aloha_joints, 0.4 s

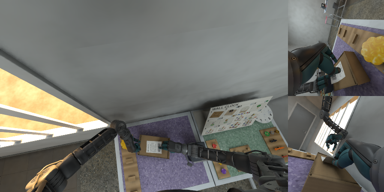R joints -2 43 -76 70 13 56 11, 167 -117 92, 19 72 -66, 39 57 73, 0, tips 16 40 123, 18 50 125, 6 45 63, -10 43 56. L joints 18 27 -68 84 -99 78 19, 212 24 121, -9 -61 -79, 99 -15 0, 11, tips 15 -28 125, 15 -65 125, 6 -43 74, -10 -40 66. Torso joints 611. Base. Head -11 69. Camera 215 -11 989, 36 -7 -93, -20 -98 0
[0.318, 0.475, -1.194, 1.469, -1.725, 1.366, 0.330, 0.11, 0.015, -0.028, 0.125, 0.015, -0.065, 0.125, 0.006, -0.043, 0.074, -0.010, -0.040, 0.066, -0.041, 0.748, -1.318, 1.218, 0.234, 0.985, 0.197, 0.00, 0.016, 0.040, 0.123, 0.018, 0.050, 0.125, 0.006, 0.045, 0.063, -0.010, 0.043, 0.056, 0.611, 0.000, 0.000, 0.000, -0.199, 1.200]

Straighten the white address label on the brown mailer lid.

[0.316, 0.366, -1.230, 1.375, -1.762, 1.327, 0.344, 0.11, 0.015, -0.028, 0.125, 0.014, -0.066, 0.126, 0.006, -0.043, 0.074, -0.010, -0.040, 0.067, -0.041, 0.750, -1.318, 1.218, 0.234, 0.986, 0.197, 0.00, 0.019, 0.052, 0.119, 0.019, 0.037, 0.120, 0.006, 0.044, 0.063, -0.010, 0.044, 0.056, 0.611, 0.000, 0.000, 0.000, -0.199, 1.200]
